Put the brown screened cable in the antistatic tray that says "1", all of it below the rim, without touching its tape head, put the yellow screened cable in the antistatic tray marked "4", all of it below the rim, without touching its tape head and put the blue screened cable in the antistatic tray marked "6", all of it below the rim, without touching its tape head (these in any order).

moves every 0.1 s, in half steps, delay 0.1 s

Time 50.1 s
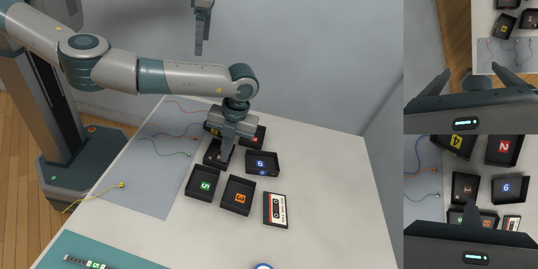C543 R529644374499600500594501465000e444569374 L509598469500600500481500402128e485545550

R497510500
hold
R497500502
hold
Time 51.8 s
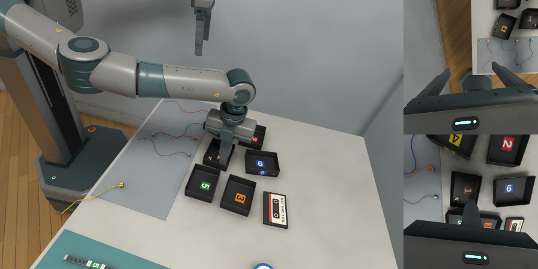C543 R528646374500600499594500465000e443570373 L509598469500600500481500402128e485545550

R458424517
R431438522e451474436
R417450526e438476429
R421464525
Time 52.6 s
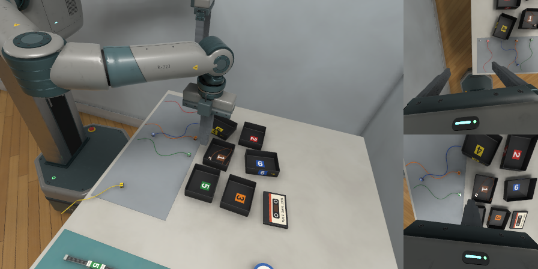C543 R512631379500600499594500466000e430562358 L509598469500600500481500402128e485545550

hold
hold
R484498495500502500522 L503492510
R466500488500506500500 L511486522
R435504477500510500500 L523474540
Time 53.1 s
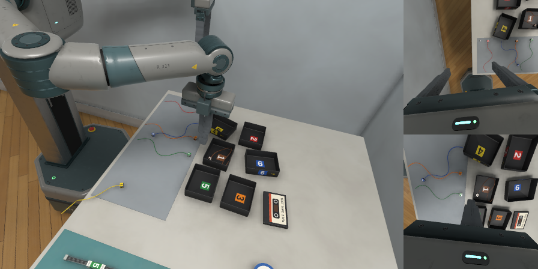C543 R511631379499600500594501465013e429562357 L509598469500600500481500402128e485545550

R406506466500514500500 L532464556
R383508459500518500500 L538456566
R371510453500520500500 L543452573e491456544
R367510451500520500500e384500430 L544450574e490454543
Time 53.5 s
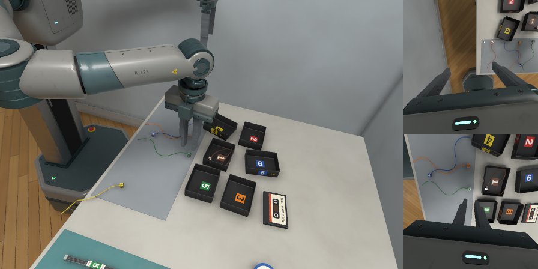C543 R499632374500600500591500459022e418563348 L514594477500600500481500402128e485542555

R366510449501520502500 L545452572
R364510450501522502500 L536460560
R364512450501522502500 L528470547
R364512450501522502500 L515482529
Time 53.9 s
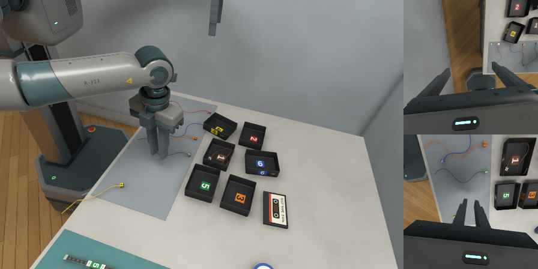C543 R478634366500600500586500449022e398563336 L521586487500600500481500402128e483536562

R364510450501520502500
R364510450501520502500 L500496507
R364510450501520502500
R366512449500520500500
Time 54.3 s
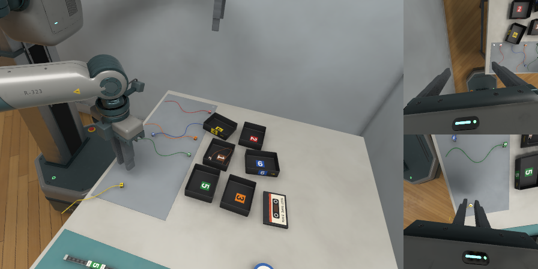C543 R457636357500600500579500439022e376563330 L523584491500600500481500402128e483535564

R367514451500520500500
R374522453500520500500
R382534457501518502500
R392546461501514502500
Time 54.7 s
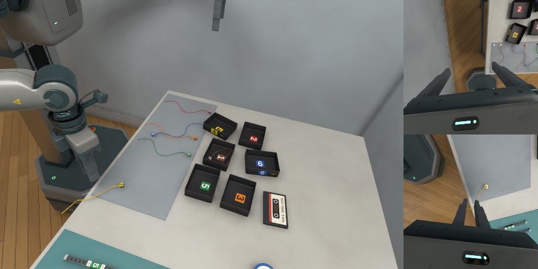C543 R436639349501600500572499431022e353560328 L523584491500600500481500402128e483535564

R406554466501512502500
R424550473
R444540480500506500500
R466524488
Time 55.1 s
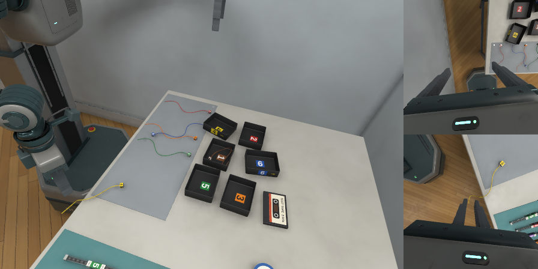C543 R420647343500600501567500426022e339557329 L523584491500600500481500402128e483535564

hold
hold
hold
hold
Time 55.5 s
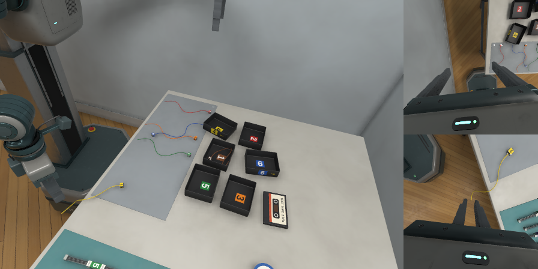C543 R416650341500600501566500425022e336556330 L523584491500600500481500402128e483535564

hold
hold
R500498503 L496496505
hold
hold
R500498503
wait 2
R498504501493502490500
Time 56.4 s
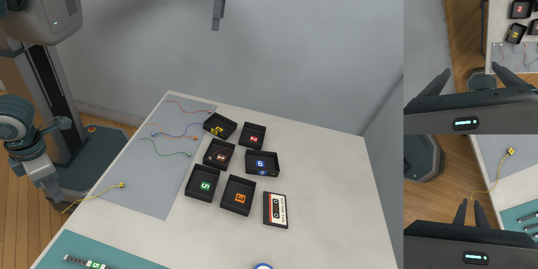C543 R416651341500600501566500425022e336556330 L523584491500600500481500402128e483535564

R496512501487502480500
R493522500477502467500e447490510
R491526502473502458500e438490515
R491528502470502450500
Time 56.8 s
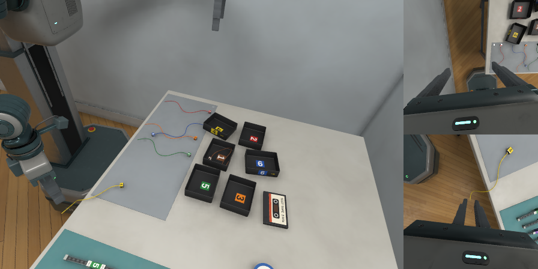C543 R416653341509599494565490424022e331555330 L523584491500600500481500402128e483535564

R492526503468502449500
R490526507472500451500e451498515
R492522509475500454500e464508512
R493520508474500457500e474516509 Le501500494
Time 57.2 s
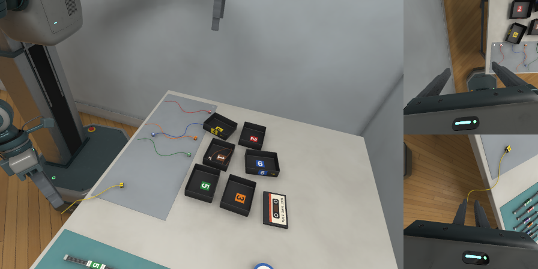C543 R414658340534591477557461428022e322553333 L523584491500600500481500402128e483535564

R492518506474500457500
R492516506474500457500
R494516505474500457500
R495516504473502455500
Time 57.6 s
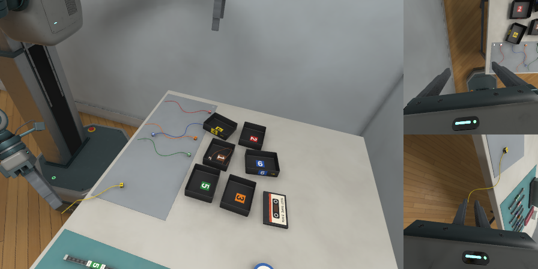C543 R413662341553577465545439435022e318556334 L523584491500600500481500402128e483535564

R501516502477500460500e591532474
R512518499484500469500
R519522495491498482500
R523524490
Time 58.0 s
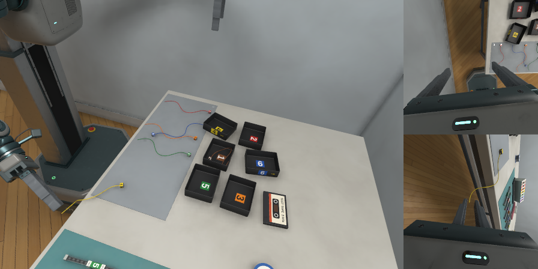C543 R413665340567559455529423443022e329561331 L523584491500600500481500402128e483535564

R518520491
R511512494
hold
hold
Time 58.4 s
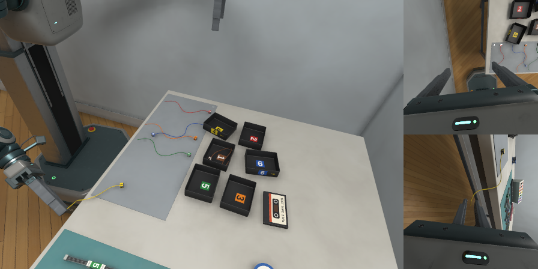C543 R416669339570555455527421445022e337564330 L523584491500600500481500402128e483535564

hold
R498498501500500500478
hold
hold
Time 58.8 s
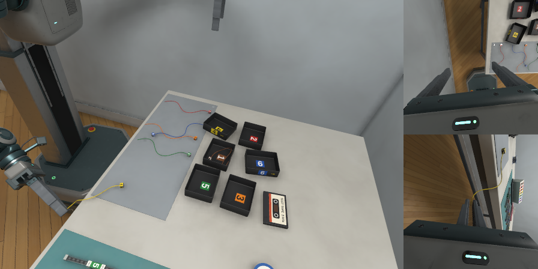C543 R416669339570555455527421445000e338564329 L523584491500600500481500402128e483535564

hold
hold
R500496503
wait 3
R497480500505500514500e455480507
R497462500512498526500e415460517 Le501500494
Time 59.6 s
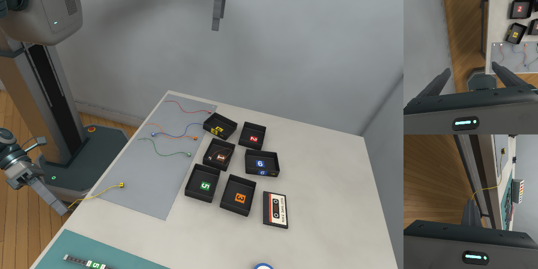C543 R416669339570556455527421445000e338564329 L523584491500600500481500402128e483535564

R498444501518496534500e394448523
R499436506521494534500
R504430505523492533500
R510432507520492533500
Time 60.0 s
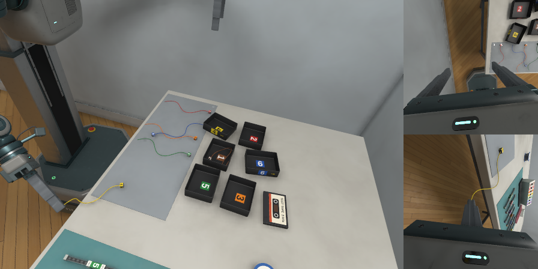C543 R416661338558571461541433439000e324557333 L522584491500600500481500402128e483534564

R514434509520494533500
R520434513521494534500
R527432515522494536500
R536430518524494537500
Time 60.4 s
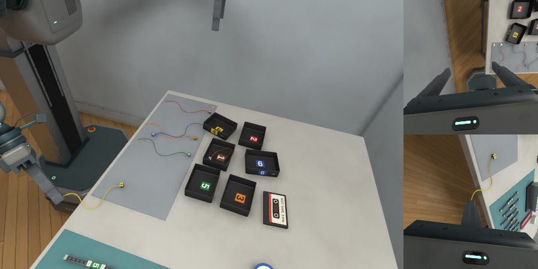C543 R419651338545585471554449433000e319551334 L523584491500600500481500402128e483534564

R549426521524492542500
R562418525528492547500
R573410530530492550500
R580406535531492554500
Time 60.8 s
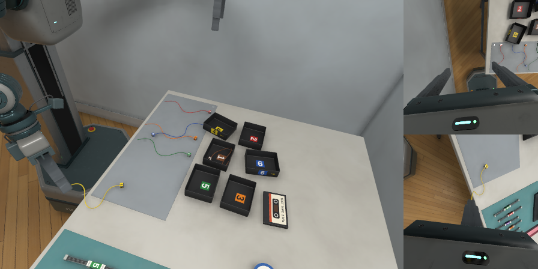C543 R427639340524596484566472430000e328552331 L523584491500600500481500402128e483534564

R584402537529492548500
R584400537520494533500
R577400532
R569400528
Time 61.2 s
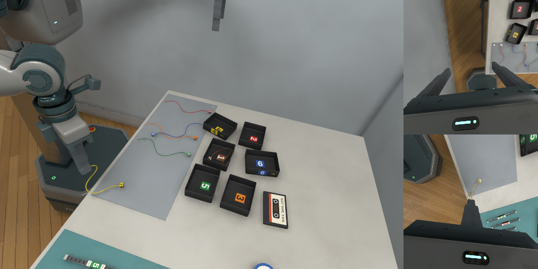C543 R441624345502600499572498431000e353559328 L523584491500600500481500402128e483534564

R557402522
R545402516
R533402513498504501500
R521398514498514501500
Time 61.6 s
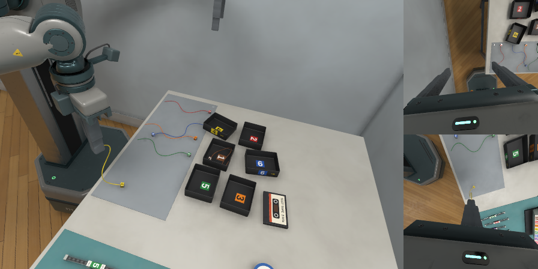C543 R450609348500600500572500431000e367559328 L523584491500600500481500402128e483534565

R517398519498524501500
R522400529500530500500e556472510 Le499502496
R531414537500532500500e564462514
R545436549500534500500e569456518 L498498504
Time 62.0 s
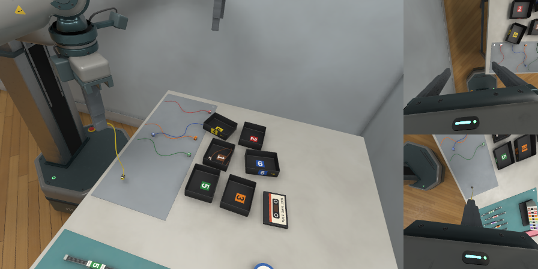C543 R453593351500600500563500422000e375555329 L523584491500600500481500402128e483534564

R558460559500534500500e571450521
R573480570500536500500e583458527
R584494580499536498500e597466534
R596502590499534498500e606464543
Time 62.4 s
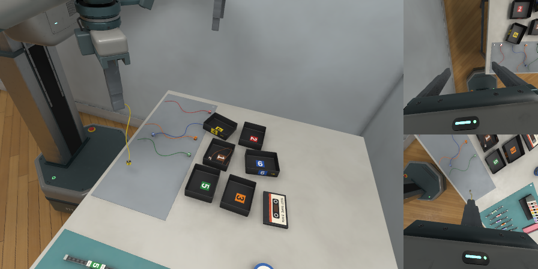C543 R463587360500600500547500412000e386548332 L523584491500600500481500402128e483534564

R604504597499534498500e616466553
R610502602499534498500e624468564
R612502603499536498500
R612504603500536500500
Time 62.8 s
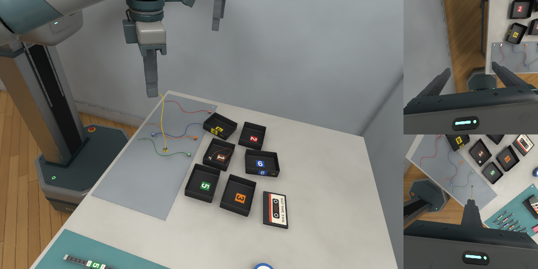C543 R480588375499600500529500404000e403543340 L523584491500600500481500402128e483534565

R615504604499534498500
R615504604500534497500
R613504605500534497500
R612504603500534497500e611490609
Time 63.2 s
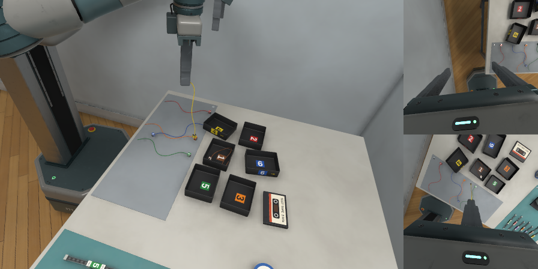C543 R499589391499600500510500400000e423541353 L523584491500600500481500402128e483534564

R610504602499536498500e605488618
R606502595499536498500
R598502589499534498500
R585502578499534496500
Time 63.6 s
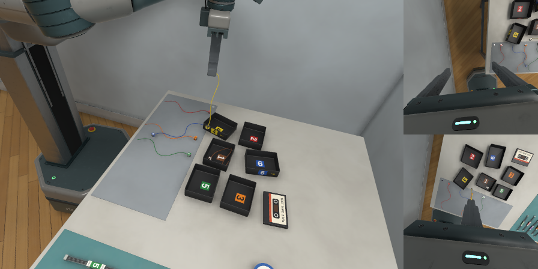C543 R517590407499600500490500401000e440539370 L523584491500600500481500402128e483534565

R571504567499534496500
R558504553499534496500
R544502542499530498500
R532502529499522498500
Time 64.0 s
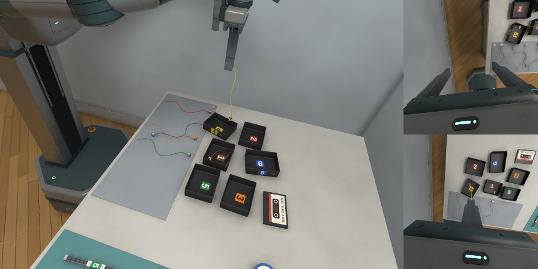C543 R529591418499600500471500404000e450538386 L523584491500600500481500402128e483534565

R519500518
L497498500
R501498504
hold
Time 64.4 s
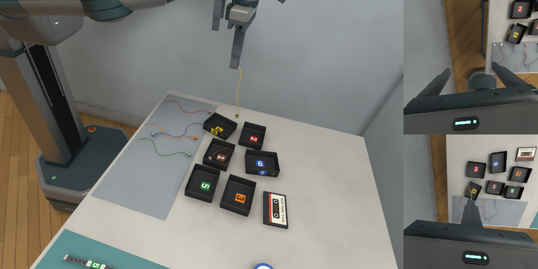C543 R532591421499600499465499406000e453538393 L523584491500600500481500402128e483534565

hold
hold
hold
hold
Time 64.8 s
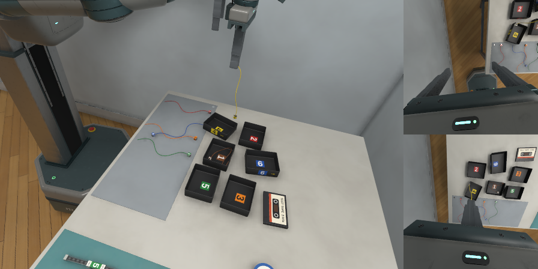C543 R532591421500600499465499406000e453538393 L523584491500600500481500402128e483534565

R496498498
hold
hold
hold
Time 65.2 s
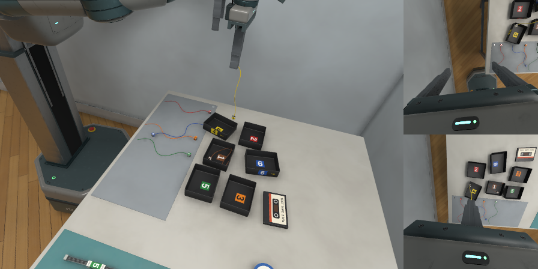C543 R532591421500600499465499406000e453538393 L523584491500600500481500402128e483534565

hold
hold
hold
hold
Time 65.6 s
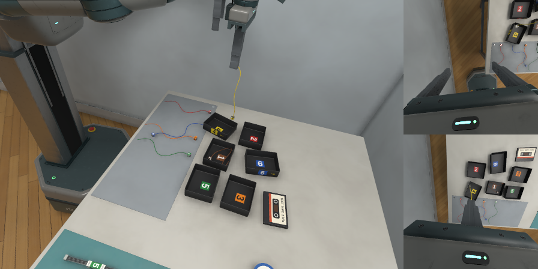C543 R532591421500600499465499406000e453539393 L523584491500600500481500402128e483534565

hold
hold
hold
hold
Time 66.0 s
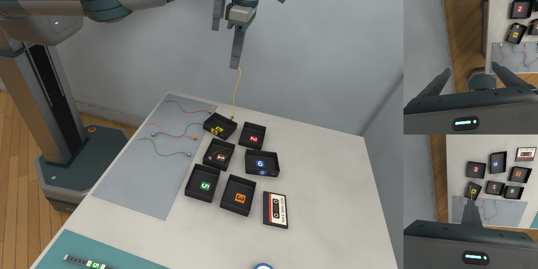C543 R532591420500600499465499406000e453539393 L523584491500600500481500402128e483534565

R490506490502498499500
R487514483502496499500
R498524484
R519532495
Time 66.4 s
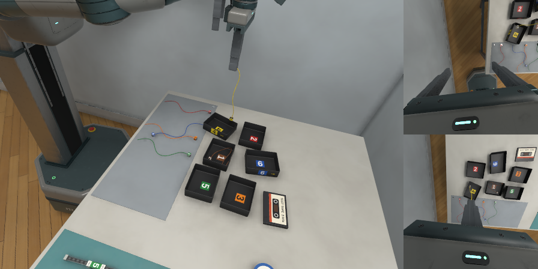C543 R531593419500600500466500406000e452539391 L523584491500600500481500402128e483534565

R550536507500500497500
R573536517498500491500
R575532519499500486500
R562528515498500484500
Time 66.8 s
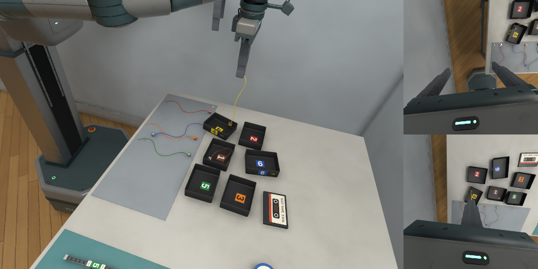C543 R540598420502600500466501406000e455542397 L523584491500600500481500402128e483534565

R543524510498500484500
R528522507e507510522
R504522502499500496500e504510509 Le502508493
R484524499501500504500
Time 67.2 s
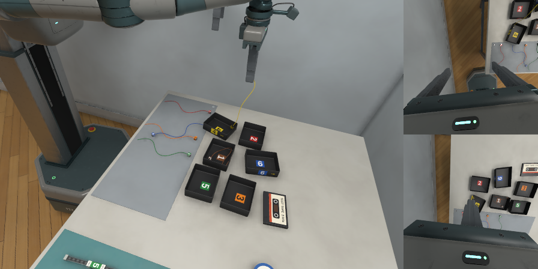C543 R547603421509600500466503406000e458545403 L523584491500600500481500402128e483534565

R470536497500500510500
R465546494501500512500
R460560493501500512500
R456568491500500510500
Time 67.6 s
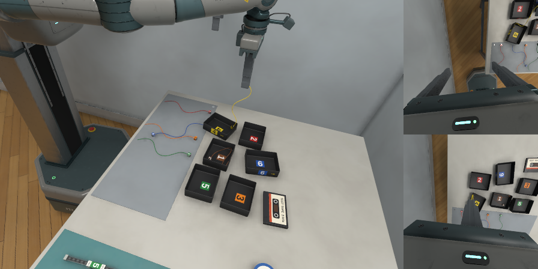C543 R544609421504600500466501406000e458547402 L523584491500600500481500402128e483535565

R457566493500500507500
R464558495
R475540497
R484526499
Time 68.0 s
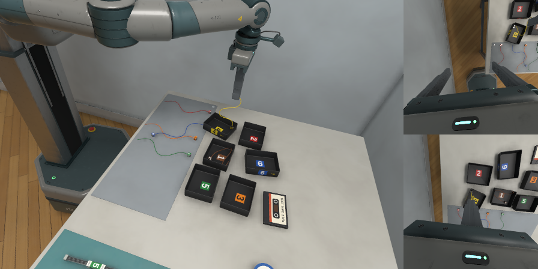C543 R538619420500600500466500406000e456553395 L523584491500600500481500402128e483535565

hold
hold
hold
hold
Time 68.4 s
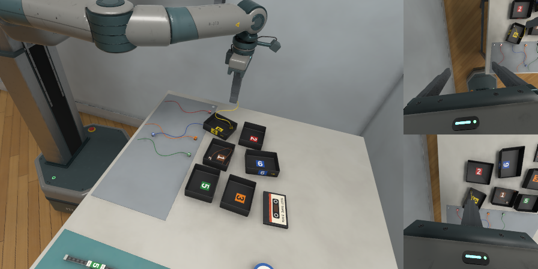C543 R537622420500600500466500406000e455556393 L523584491500600500481500402128e483535565

hold
hold
hold
hold
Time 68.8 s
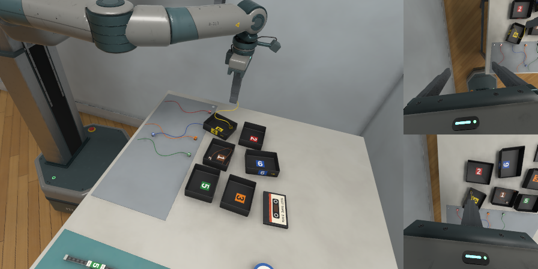C543 R537622420500600500466500406000e455556393 L523584491500600500481500402128e483535565

R498504501500510500500
R500510503500522500500
R501522504500540500500e509510518
R499532506500554500500
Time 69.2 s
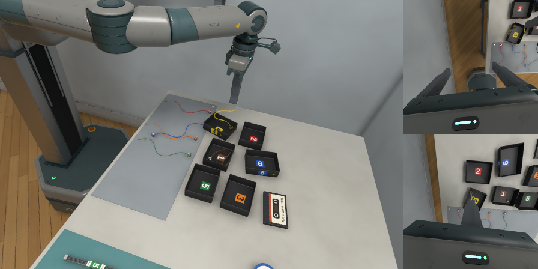C543 R537623420500600500460500408000e455556394 L523584491500600500481500402128e483535565

R501544504500550500500
R500552503500536500500
R497550500500522500500
R497542500500514500500
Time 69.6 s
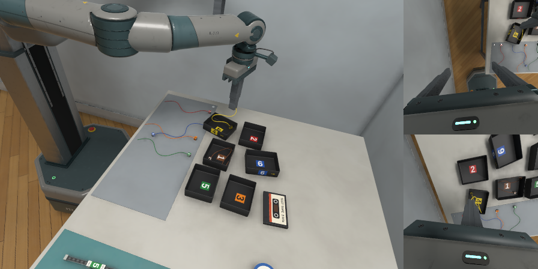C543 R537630420500600500438500421000e456559395 L523584491500600500481500402128e483535564

R496528501
hold
hold
hold
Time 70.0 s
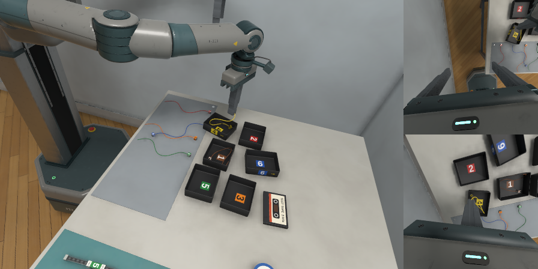C543 R537635420500600500435500424000e456562395 L523584491500600500481500402128e483535564

R497498500
hold
hold
hold
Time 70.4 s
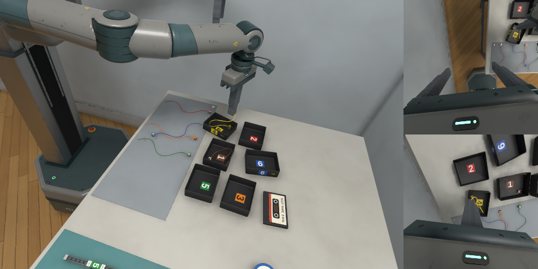C543 R537635420500600500435500424000e456562395 L523584491500600500481500402128e483535564

hold
hold
hold
hold
